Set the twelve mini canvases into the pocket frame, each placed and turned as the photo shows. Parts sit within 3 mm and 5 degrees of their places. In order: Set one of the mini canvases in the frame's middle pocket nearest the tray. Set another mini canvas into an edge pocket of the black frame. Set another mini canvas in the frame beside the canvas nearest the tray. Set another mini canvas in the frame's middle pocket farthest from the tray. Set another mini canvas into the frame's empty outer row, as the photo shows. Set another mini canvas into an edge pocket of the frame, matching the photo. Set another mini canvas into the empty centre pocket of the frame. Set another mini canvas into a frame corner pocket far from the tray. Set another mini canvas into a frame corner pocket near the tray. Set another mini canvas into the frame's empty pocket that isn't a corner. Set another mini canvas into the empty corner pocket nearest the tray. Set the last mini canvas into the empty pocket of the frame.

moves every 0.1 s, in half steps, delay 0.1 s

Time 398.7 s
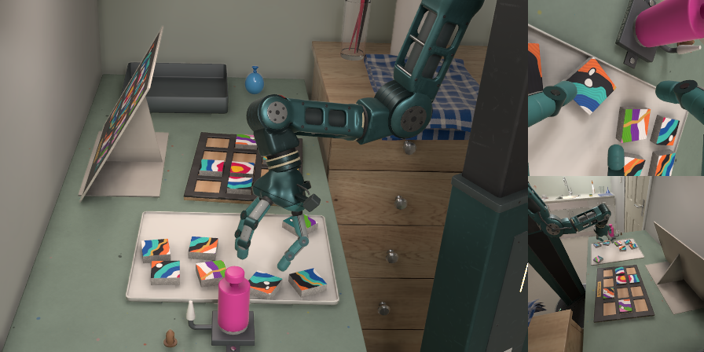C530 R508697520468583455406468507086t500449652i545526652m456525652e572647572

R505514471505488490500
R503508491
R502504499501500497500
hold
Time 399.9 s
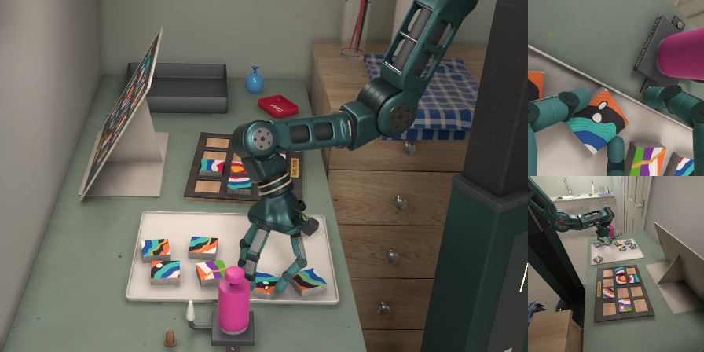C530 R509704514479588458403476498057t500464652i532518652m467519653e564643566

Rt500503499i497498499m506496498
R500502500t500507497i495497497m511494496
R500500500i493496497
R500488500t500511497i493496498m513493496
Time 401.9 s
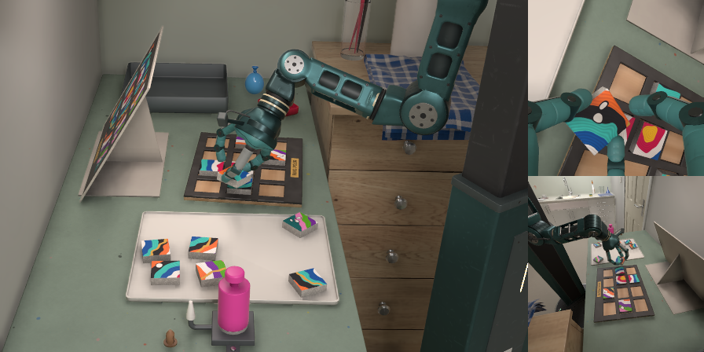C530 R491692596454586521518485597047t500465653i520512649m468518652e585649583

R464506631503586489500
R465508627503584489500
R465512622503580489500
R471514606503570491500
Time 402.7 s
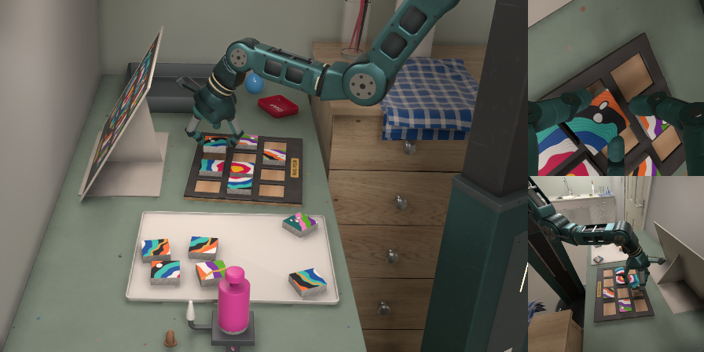C530 R482697639501589546588477543047t500465653i520512649m468518652e558641594

R498502501
hold
hold
R498510501
R498518501
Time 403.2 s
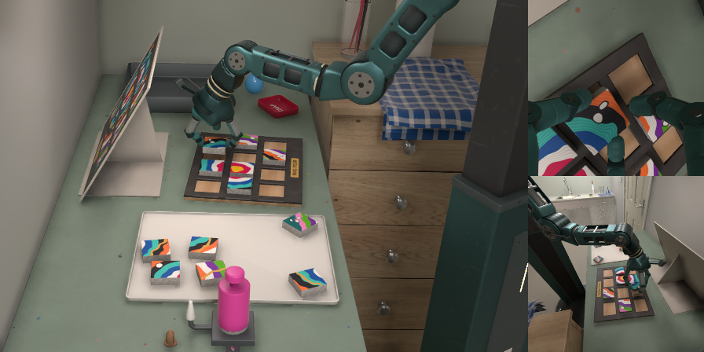C530 R481698639501588547588477541047t500465653i520512649m468518652e557641595

R500520500500498500500
R500520500
R500516500
R500512500
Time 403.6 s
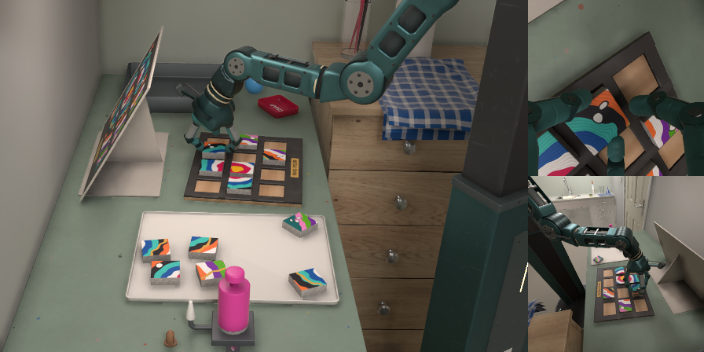C530 R481702639501588547588477542047t500465653i520512649m468518652e557640595

R500506500
hold
hold
Rt500508498m509494498
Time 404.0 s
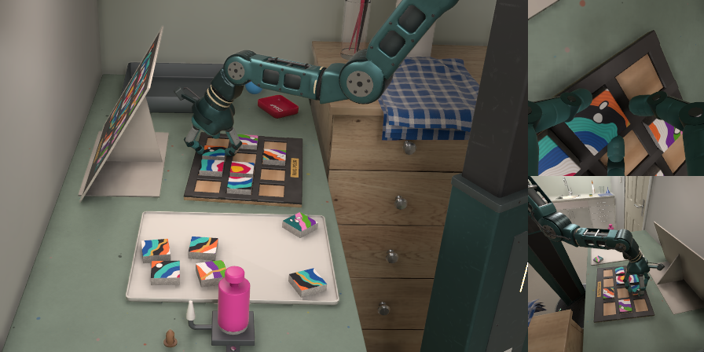C530 R481704639501588547588477542047t500465653i520512649m468518652e557640595

Rt500503499m503498499
R500496500t500499500m499500500
R500494500i501501500
R500488500t500498500i502501500m499501500
R502484499t500498500i503502500m498501500
R500478500t500494500i508505501m495503500
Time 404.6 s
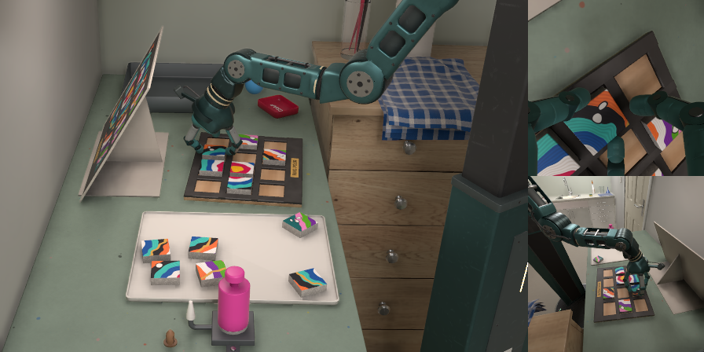C530 R481702639501588547588477542051t500463653i521512649m466519652e557640595

R500478500t500490500i516509503m491505500
R498480492t500487500i519511503m489506500
R498484480500498500500t500491500i516509502m493504500
R496482453500496500500
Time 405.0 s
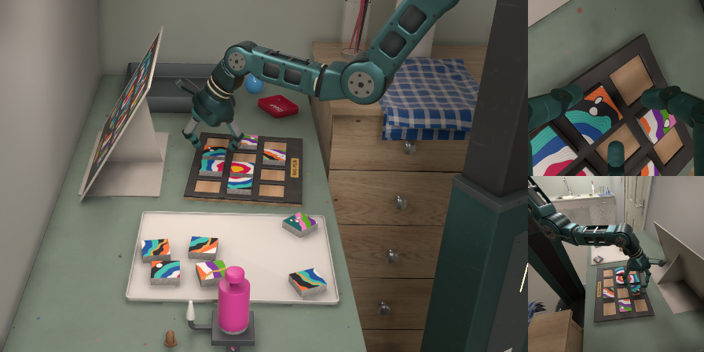C530 R481698639501588547588477542074t500453653i535520652m459524653e557641594

R493482427502494499500
R489480394502492499500i502501500
R489482373502492499500
R487484361504490501500
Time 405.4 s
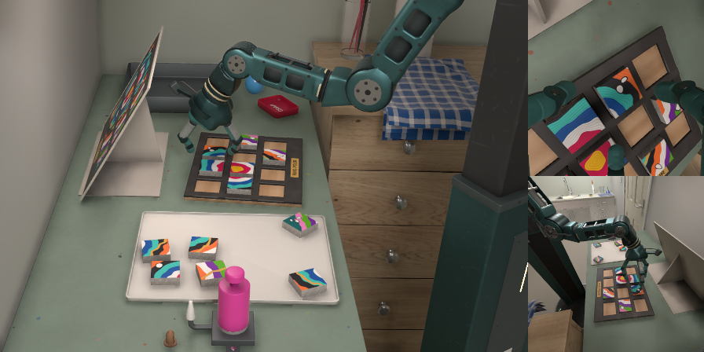C530 R480695625499588548586476545086t500448653i544525652m456526653e560642589

R489488359504490501500
R487490359503490501500
R489494365502490499500
R488498384502492499500
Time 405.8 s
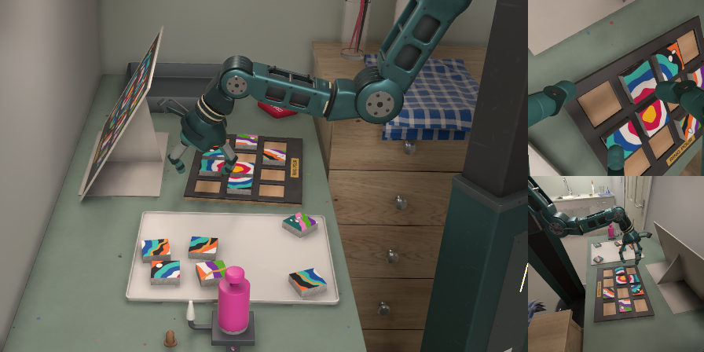C530 R477692596495586550583476550086t500448653i544525652m456526653e561643579

R491502406502494499500
R495506437500496500500
R497506463500496500500
R498504486
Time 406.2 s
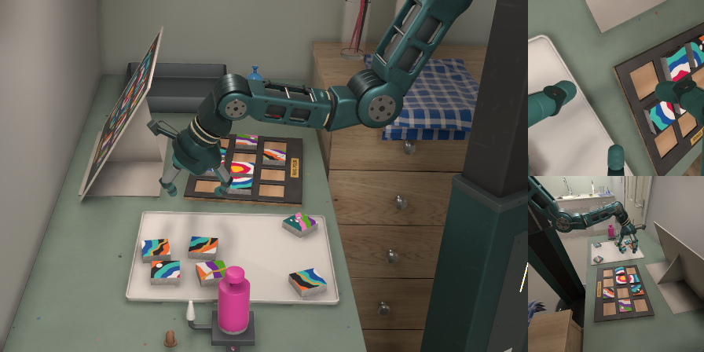C530 R475692576493585551580474554086t500448653i544525652m456526653e558642571

hold
hold
hold
hold
